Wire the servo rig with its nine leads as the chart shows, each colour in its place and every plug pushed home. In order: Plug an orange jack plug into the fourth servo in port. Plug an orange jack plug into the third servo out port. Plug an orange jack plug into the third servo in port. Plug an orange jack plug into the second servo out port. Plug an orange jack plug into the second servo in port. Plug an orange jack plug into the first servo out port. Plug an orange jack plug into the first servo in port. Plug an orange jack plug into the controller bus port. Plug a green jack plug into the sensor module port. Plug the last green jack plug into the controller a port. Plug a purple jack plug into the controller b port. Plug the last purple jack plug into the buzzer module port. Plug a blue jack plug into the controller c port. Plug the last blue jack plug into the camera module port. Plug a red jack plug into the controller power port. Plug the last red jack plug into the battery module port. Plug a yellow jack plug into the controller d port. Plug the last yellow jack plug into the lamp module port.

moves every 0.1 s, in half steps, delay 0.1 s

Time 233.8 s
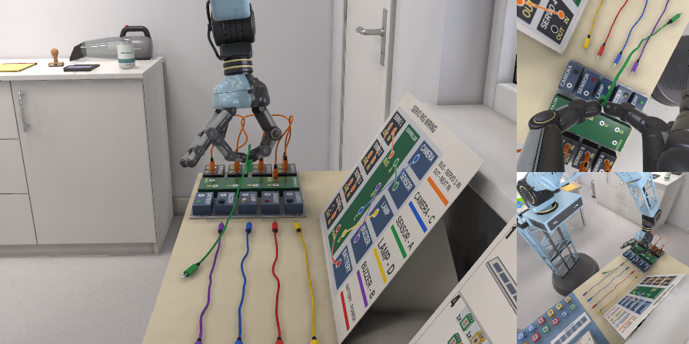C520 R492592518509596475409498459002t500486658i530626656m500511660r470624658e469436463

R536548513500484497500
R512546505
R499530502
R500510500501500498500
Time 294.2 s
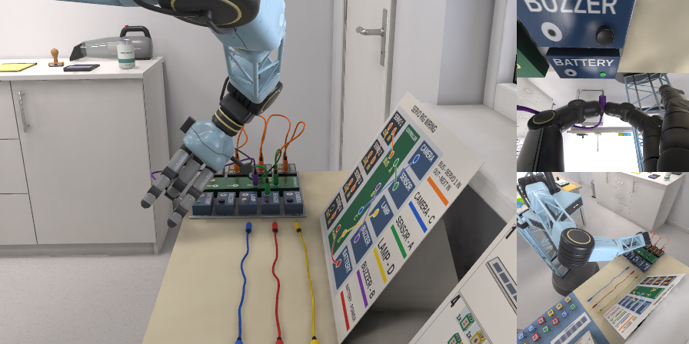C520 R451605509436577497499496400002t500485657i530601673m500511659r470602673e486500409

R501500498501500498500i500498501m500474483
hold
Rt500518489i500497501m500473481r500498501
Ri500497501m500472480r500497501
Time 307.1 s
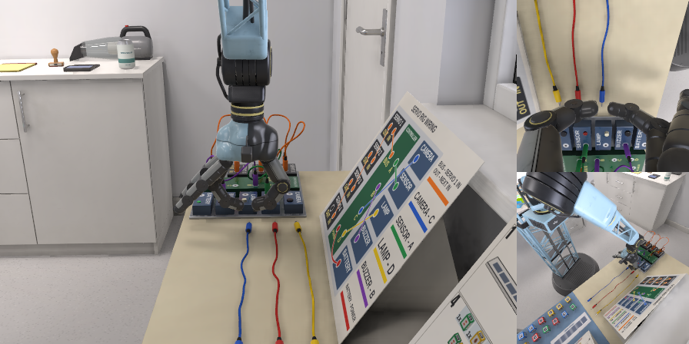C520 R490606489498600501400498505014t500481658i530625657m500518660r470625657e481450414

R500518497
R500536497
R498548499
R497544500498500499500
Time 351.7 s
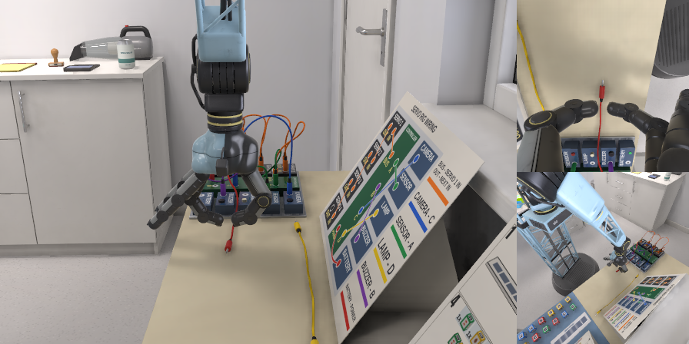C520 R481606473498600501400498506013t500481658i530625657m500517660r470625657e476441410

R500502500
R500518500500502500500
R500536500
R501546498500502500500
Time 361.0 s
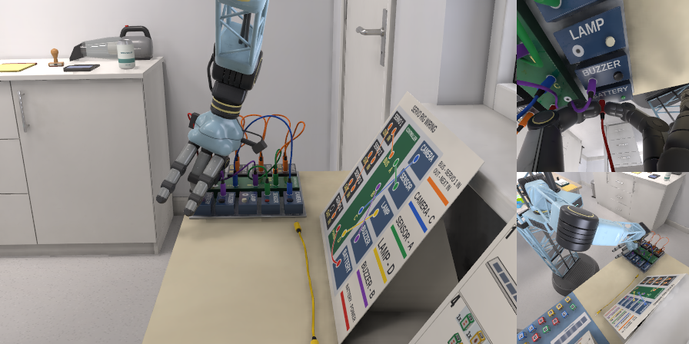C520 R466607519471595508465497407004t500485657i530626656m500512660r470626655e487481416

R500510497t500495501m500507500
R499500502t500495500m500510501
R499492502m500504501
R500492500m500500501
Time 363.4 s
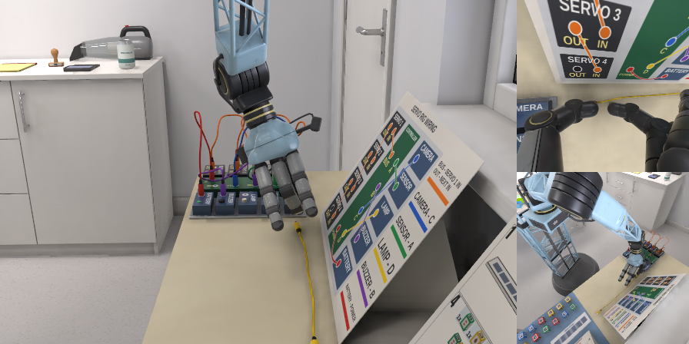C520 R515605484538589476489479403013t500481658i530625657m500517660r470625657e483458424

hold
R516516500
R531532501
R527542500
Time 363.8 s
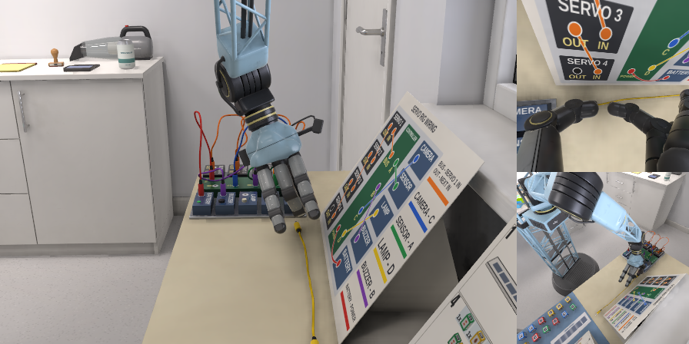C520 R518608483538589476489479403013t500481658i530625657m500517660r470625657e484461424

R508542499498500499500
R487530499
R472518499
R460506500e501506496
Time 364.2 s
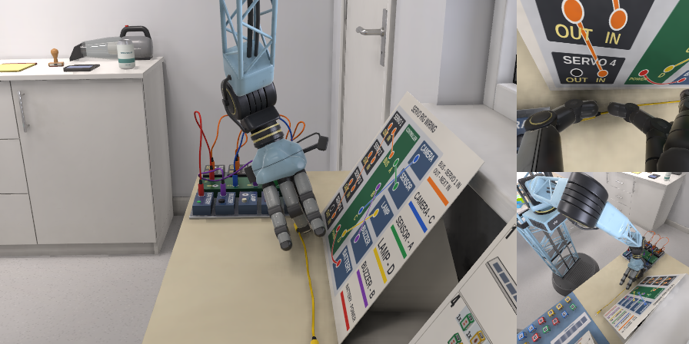C520 R518615484539589475488478403013t500481658i530625657m500517660r470625657e485465426

R456500499
R464488498
R479476500502504501500
R489470504505526507500
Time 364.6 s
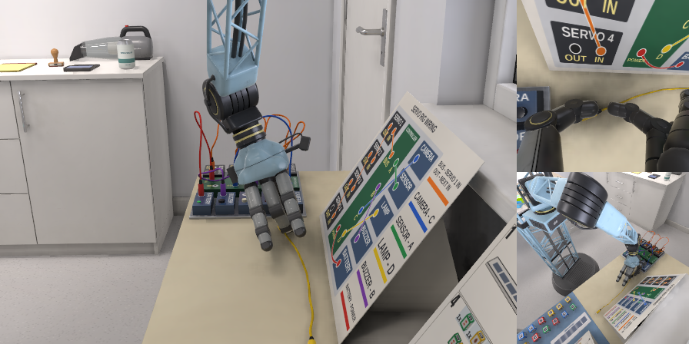C520 R510613484539589476488479403013t500481658i530625657m500517660r470625657e485464426

R495472506509552514500
R496480510515570516500
R494490510518578516500e504524461
R492496509521580513500e505534451
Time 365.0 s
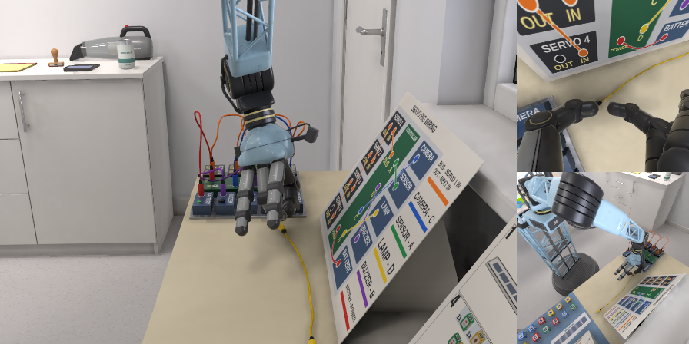C520 R508609485521594472454484413013t500481658i530625657m500517660r470625657e485464423

R493496508522580511500
R495496509525578508500
R495496509526578504500
R492496509526576501500
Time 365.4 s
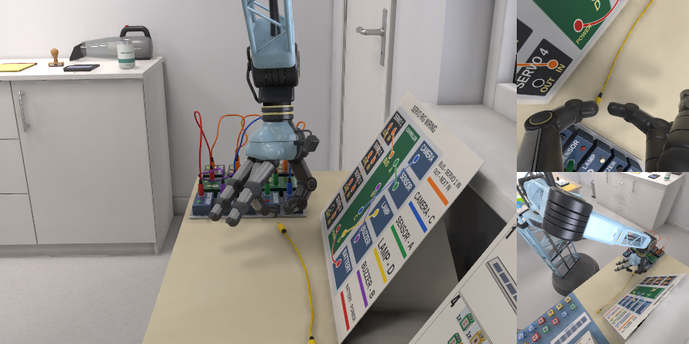C520 R506608487500599484410493456013t500481658i530625657m500517660r470625657e485469409

R493494508524572500500e492506440
R495496506518560497500e492504451
R497498503514542496500
R497498503510522498500
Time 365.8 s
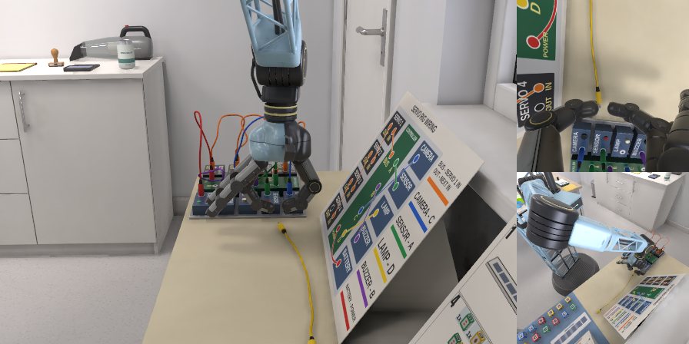C520 R505607488498600497400497495013t500481658i530625657m500517660r470625657e484470401

hold
hold
hold
R503516500500484500500
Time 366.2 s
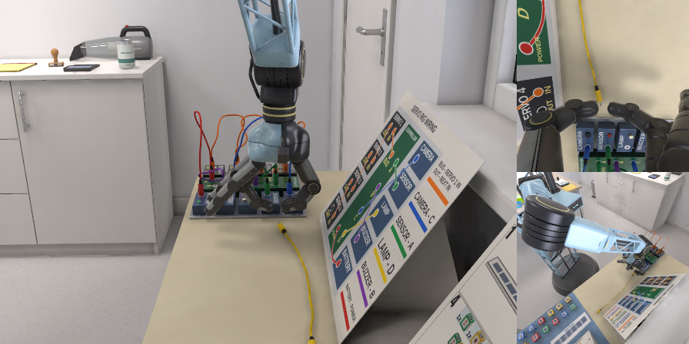C520 R505606489498600500400498501013t500481658i530625657m500517660r470625657e483470399

R508532497500470500500
R508546497500466500500
R507546495500470500500
R504538498500482500500
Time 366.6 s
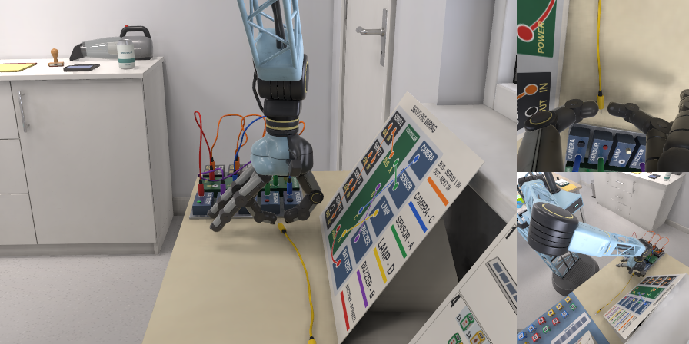C520 R506613488498600500402498481013t500481658i530625657m500517660r470625657e484474400

R503524500
R500512500
Rt500499501
R498506499500500500500
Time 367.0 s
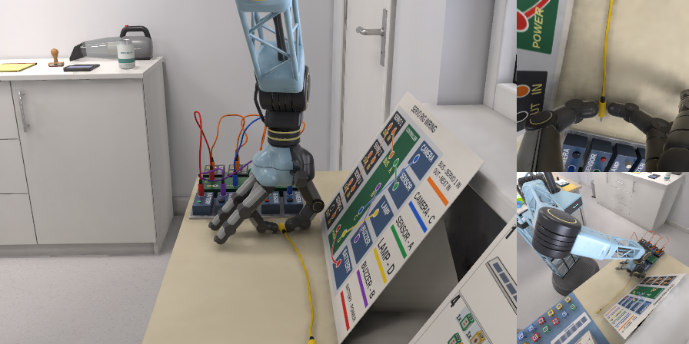C520 R507617488498600500403498476012t500482657i530625657m500517660r470625657e485478401

hold
Rt500500502m500499501
Rt500503501m500496500
hold
Rt500504501m500495500
Rt500500501m500501501
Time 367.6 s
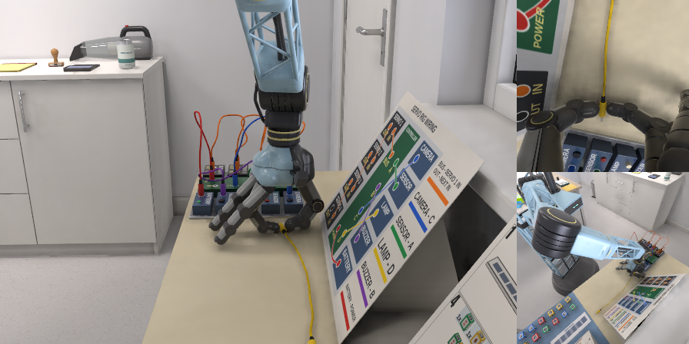C520 R507617488498600500403498476008t500483657i530625657m500515659r470625657e484478401

Rt500504498i500497503m500490495r500498502
Rt500511493i500493506m500480487r500494505
Rt500516490i500493506m500473481r500493506
R497502497i500492506m500475483r500492506
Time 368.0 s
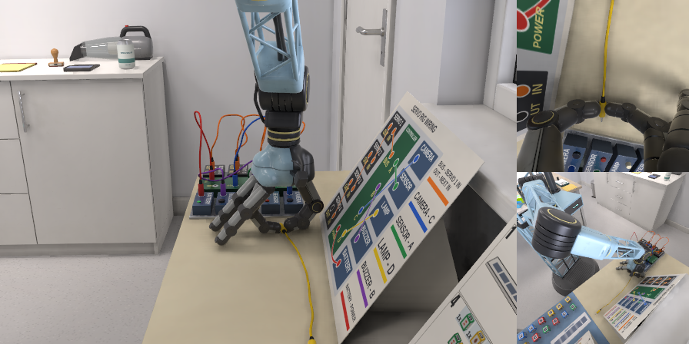C520 R507617488498600500403498476004t500485656i530623659m500512658r470623659e485478401

R498488499t500516491i500492506m500475483r500492506
R496474502498502499500i500492506r500492506
R482468505488504495500i500492505m500474483r500492505
R468470509478506494500i500492505r500492505
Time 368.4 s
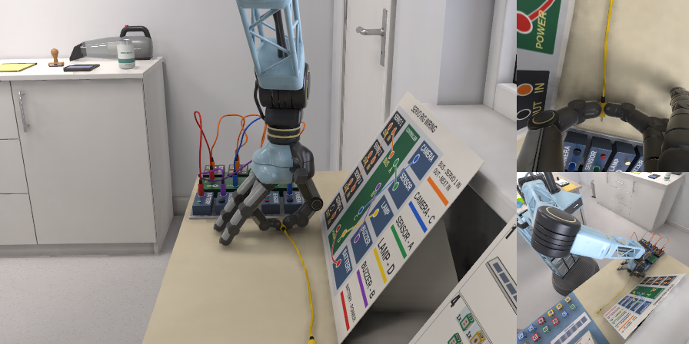C520 R507615488498600500403498477002t500486656i530614666m500512658r470614666e484476400

R457478516470510495500i500492505r500492505e507470583
R450486518467512495500i500492505r500492505
R447490518464512495500t500516490i500492505m500474482r500492505
R447488518463510494500i500492504r500493504
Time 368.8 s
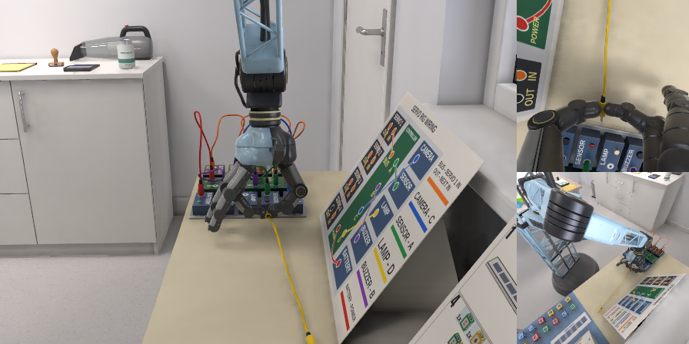C520 R499611490501598482401498483002t500486656i530604672m500511659r470604672e486469415

R449488516463510494500
R447488518463512497500
R447488518463512497500i500497501
R449488519463512497500
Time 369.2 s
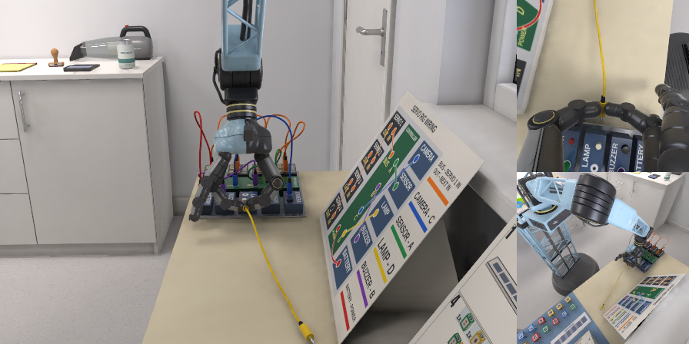C520 R488608493502591458400498491002t500486656i530597676m500511659r470598675e485468438

R454490516467510498500
R463492513472508499500
R478494507483506501500
hold
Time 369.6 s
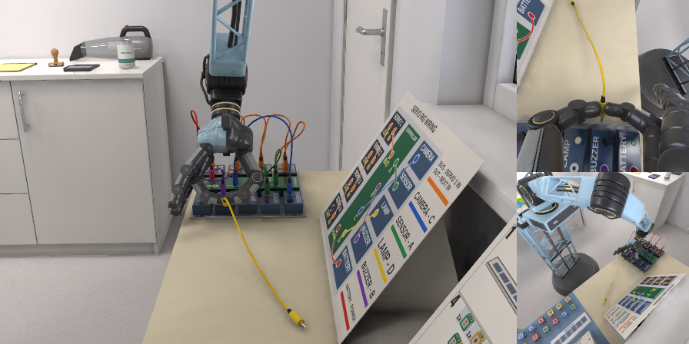C520 R478606496499579438400498499002t500486656i530594676m500511659r470598675e483472456

Rt500515491i500501500m500475484
Rt500513493i500503499m500478487r500501499
Rt500511494i500505498m500481489r500502498
Rt500509496i500506497m500485492r500504497
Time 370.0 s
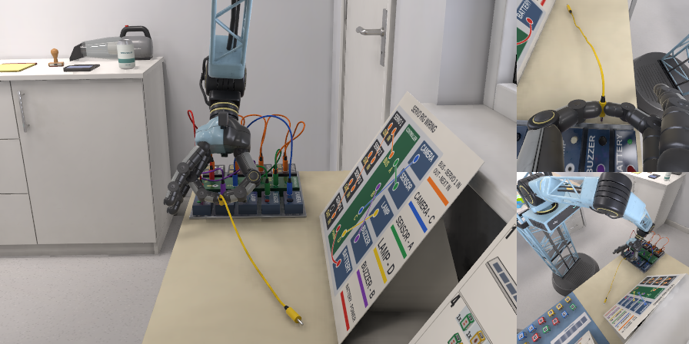C520 R477606496498577436400498500002t500486657i530596676m500511659r470598675e482473458

Rt500507497i500508496m500488494r500506496
Ri500504498
Ri500516489r500514491
Ri500517489r500517489
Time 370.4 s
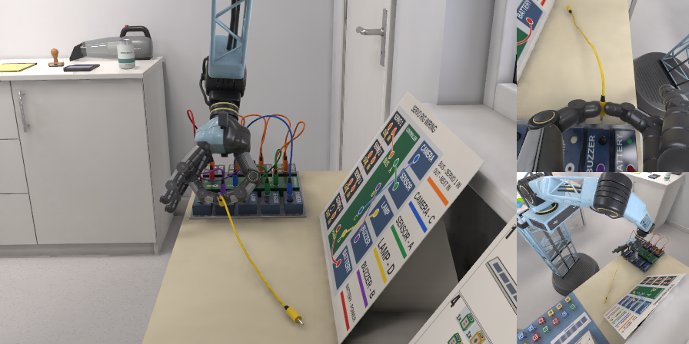C520 R477606496498577436400498500003t500485657i530603672m500511660r470603672e482473458

Ri500517488r500515490
Ri500513490r500511492
Rr500508493
Ri500506494r500506495
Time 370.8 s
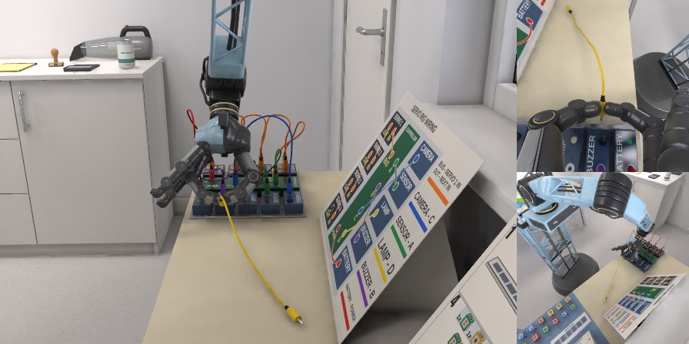C520 R477606496498577436400498500003t500485658i530621661m500511660r470620661e482473458

hold
hold
hold
R499510513498500499500
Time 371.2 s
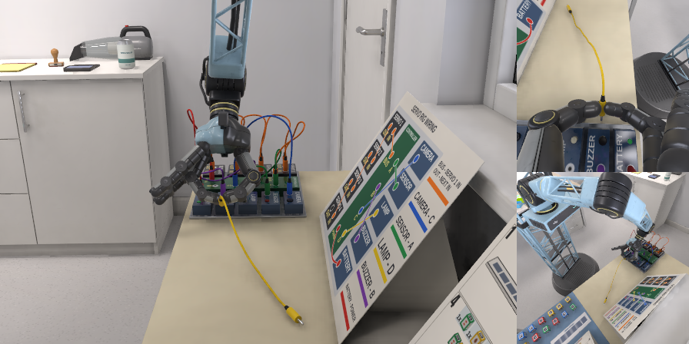C520 R477606496498577436400498500003t500485658i530622659m500511660r470626656e482473458

R499520523
R499514526506500500500
R499502520517500499500
R500492516528500498500e512476444
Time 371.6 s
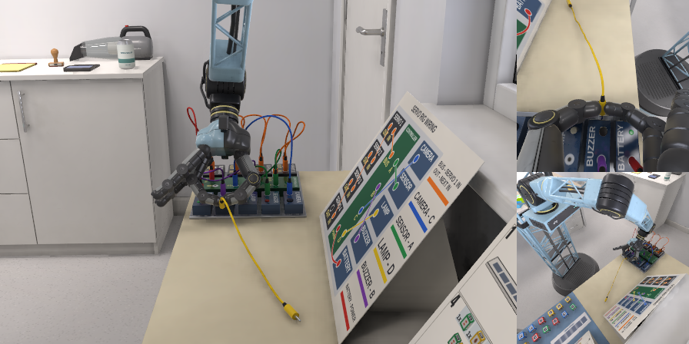C520 R477608500498578438400498500003t500485658i530622659m500512660r470626656e482475460

R497490521537500500500
R499490523541500499500
R499492523541502499500
R499496520537502500500
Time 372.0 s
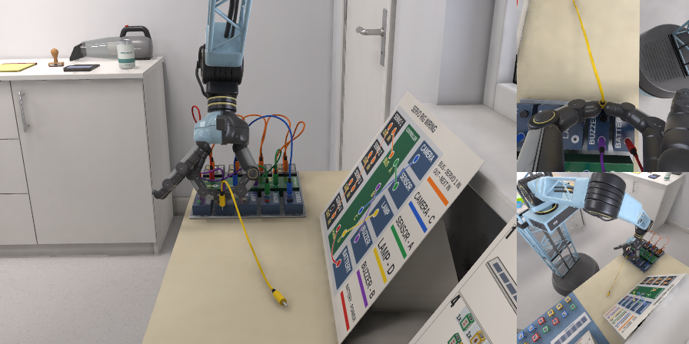C520 R477607505500593463400500500003t500485658i530622659m500512661r470626656e484468444

R500494516531500501500
R499478507520500501500
R499456502
R500426500500500500500e491454479
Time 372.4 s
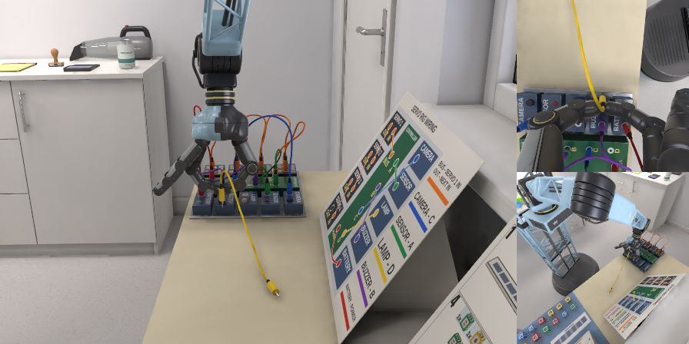C520 R477603508500597477400500501003t500485658i530622659m500512661r470626656e485466435

R500408506496496499500
R492418533494480500500
R482442569494462500500
R473472598496448502500
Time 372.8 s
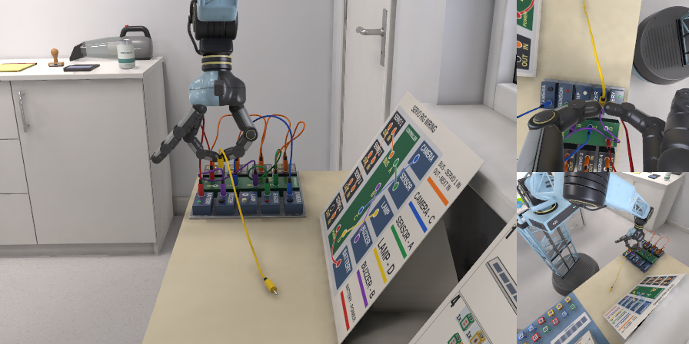C520 R476587512503597475400500491003t500485658i530622659m500512661r470626656e482455434

R472494605497444500500e489518594
R473522588498452499500e493534584
R479544567500464500500
R490556536500480500500
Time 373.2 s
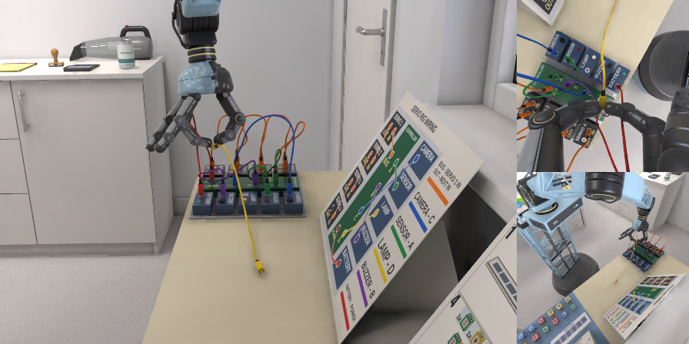C520 R471587532511596475410499456003t500485658i530622659m500512661r470626656e480457452

R497560513
R500556500
R500548497
R500528497
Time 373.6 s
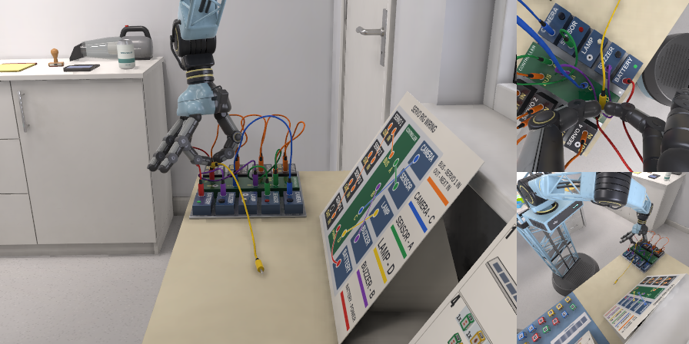C520 R470599535512596476413499451003t500485658i530622659m500512661r470626656e480466460

R498510499
hold
hold
R500498500500498500500
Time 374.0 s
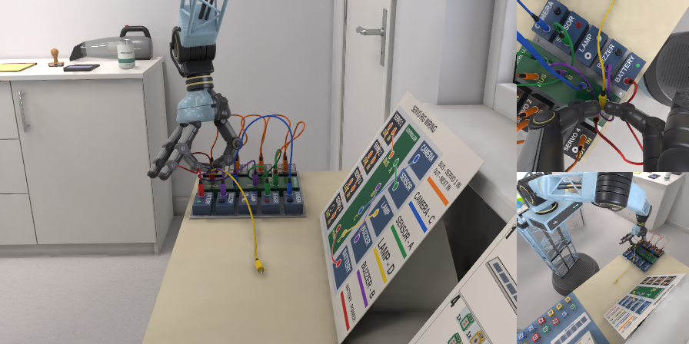C520 R470602535513596476413499451003t500485658i530622659m500512661r470626656e481468460

hold
hold
hold
hold
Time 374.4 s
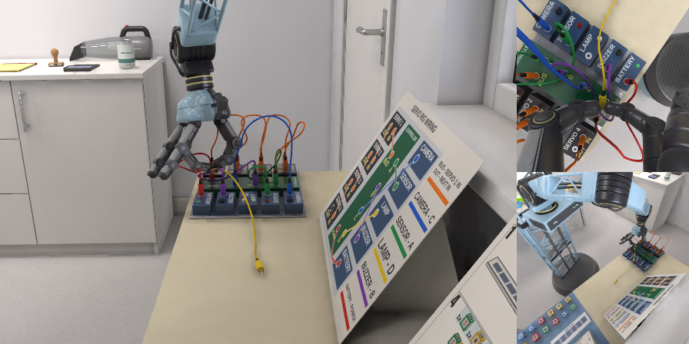C520 R470602535513596476413499450003t500485658i530622659m500512661r470626656e481468460

R500500500
hold
hold
hold
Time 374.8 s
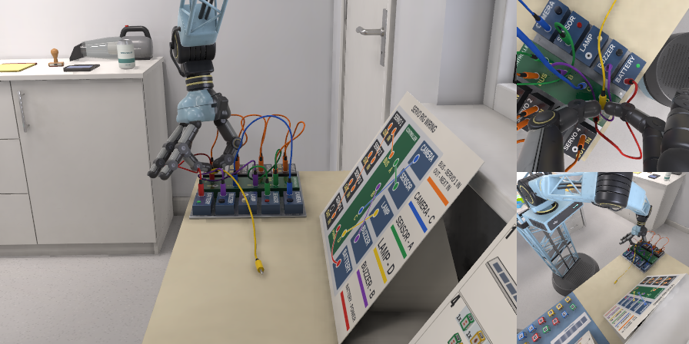C520 R470602535513596476413499450003t500485658i530622659m500512661r470626656e481468460

hold
hold
hold
hold
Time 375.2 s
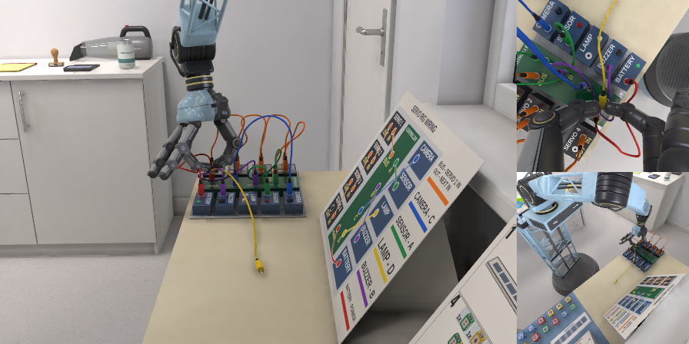C520 R470602535513596476413499450003t500485658i530622659m500512661r470626656e481468460

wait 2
R500504500497500497500
R500508500494500495500
R499510502494500495500
R500510500494500495500
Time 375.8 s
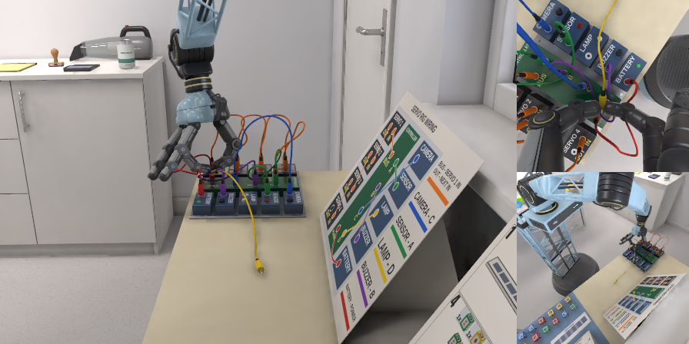C520 R470603535515595474413500450003t500485658i530622659m500512661r470626656e480468463

R500510500
R500510500
R500508500
hold
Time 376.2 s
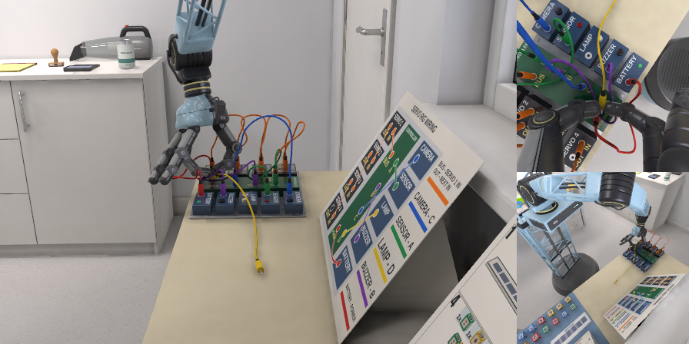C520 R470605535516594472413500450003t500485658i530622659m500512661r470626656e479470466

R500500500
hold
hold
hold
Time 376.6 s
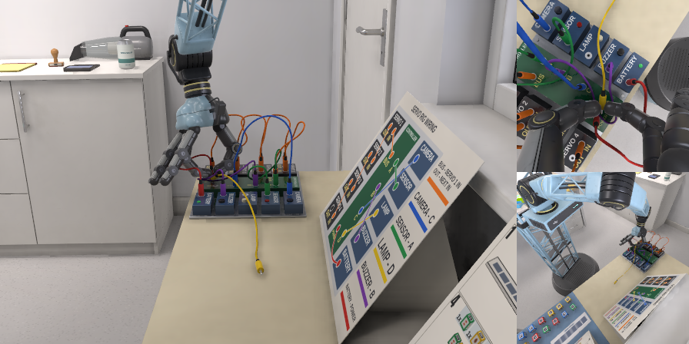C520 R470605535516595472413500450003t500485658i530622659m500512661r470626656e479470466

hold
Rt500500499i500503498m500501499r500499501
Rt500496500m500505499
Rt500494500i500503497m500507499
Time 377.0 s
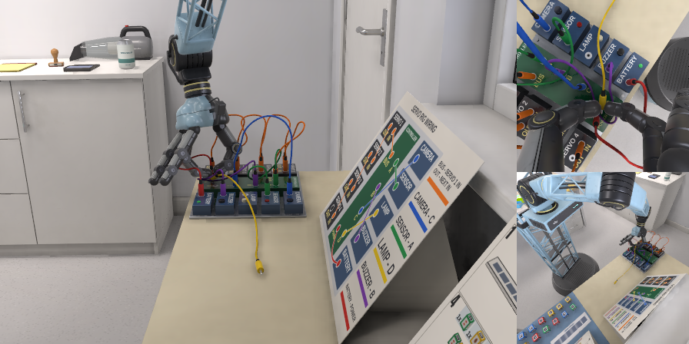C520 R470605535516595472413500450004t500485658i530623658m500512661r470626656e479470466

Rt500495500i500501499
Rt500498500m500502500
hold
hold
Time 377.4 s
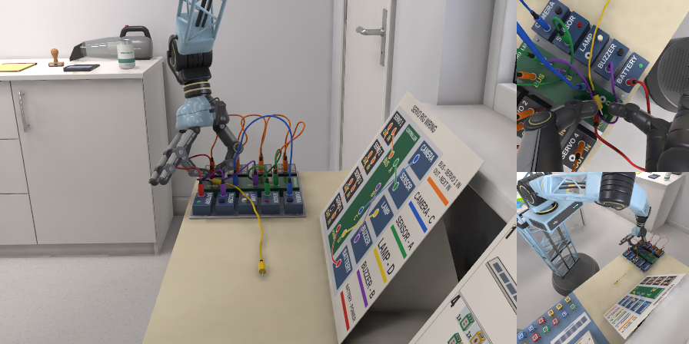C520 R470605535516595472413500450014t500480658i530625657m500518660r470625657e479470466

hold
R500476500e502490489
R501450498502500501500
R505422488509504505500
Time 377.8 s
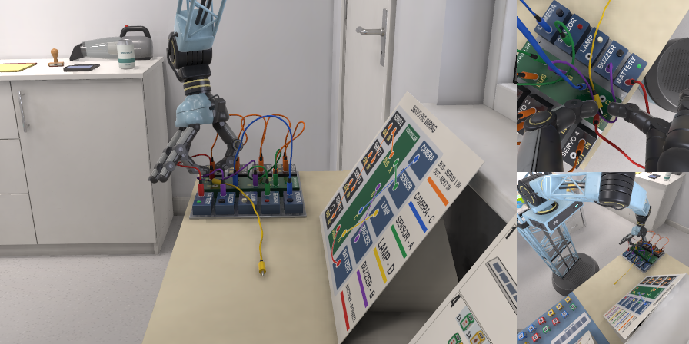C520 R470602535516595472413500450013t500480658i530625657m500517660r470625657e479469465

R514412472516508509500
R533422444521516513500e503410394
R551446420522524517500e490394390
R564474405521530518500e479396402
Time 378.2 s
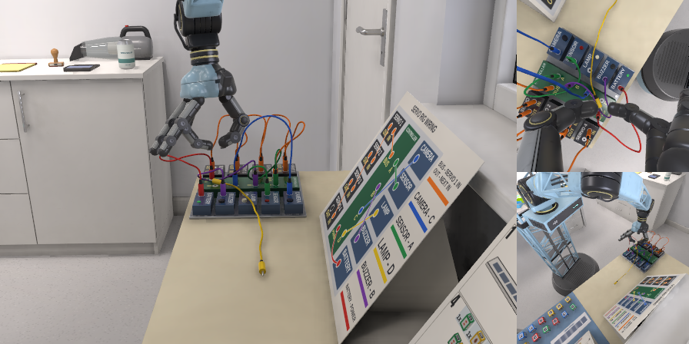C520 R474586527509598482410500457013t500481658i530625657m500517660r470625657e480455449

R571500394520532517500e477418417
R571522397519532514500e492466408
R564538405516530512500e510516397
R549562426509522511500
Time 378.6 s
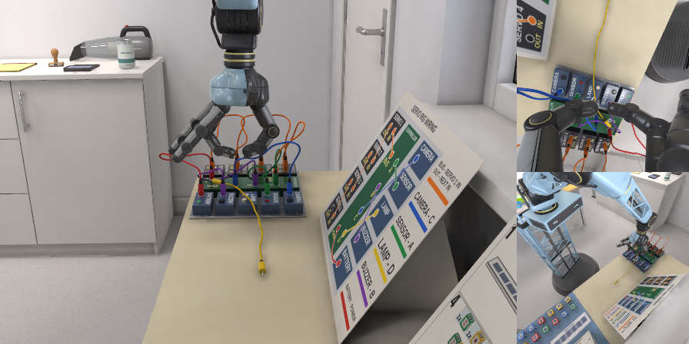C520 R487588507495600496403494478013t500481658i530625657m500517660r470625657e477438431

R532580451503512508500
R518578473500506506500
R513562482500504503500
R505532488
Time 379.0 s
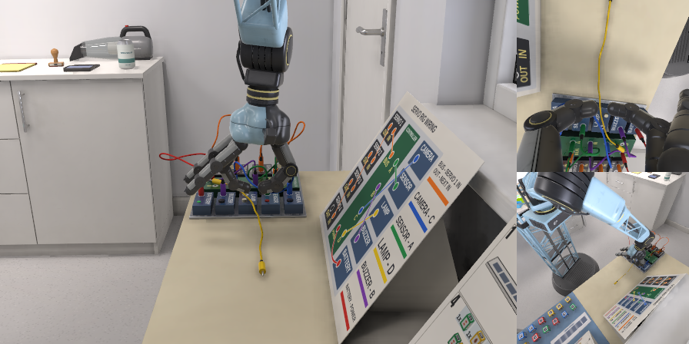C520 R494602497489599499402489487013t500481658i530625657m500517660r470625657e481451419

R501512496
hold
hold
hold
hold
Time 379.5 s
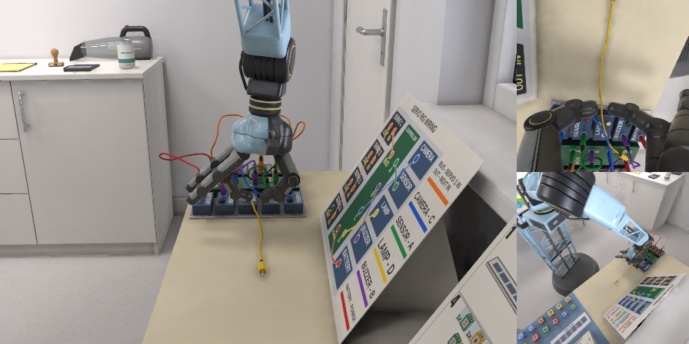C520 R494605496489599499401489487013t500481658i530625657m500517660r470625657e482454419

R501512490
R501526480499500502500
R501532480
R502528489
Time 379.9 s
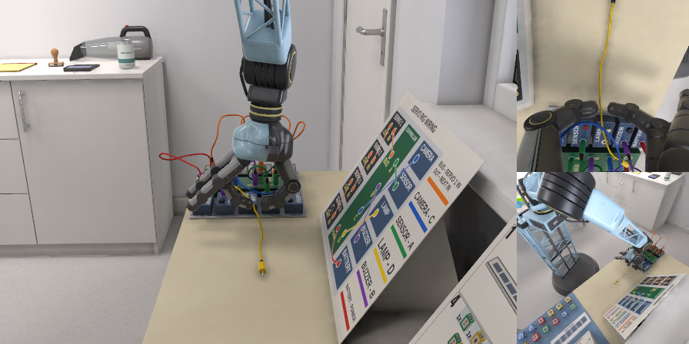C520 R494609494488599499402488487013t500481658i530625657m500517660r470625657e483456419

R501524496
R498520499
R500512500
R500504500
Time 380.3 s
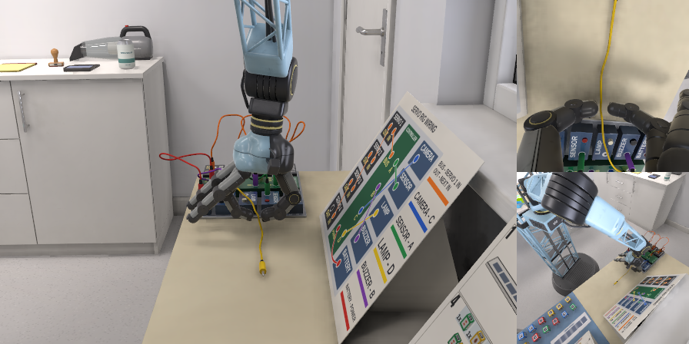C520 R494614493488599499402488487013t500481658i530625657m500517660r470625657e484459419

hold
hold
hold
hold
hold
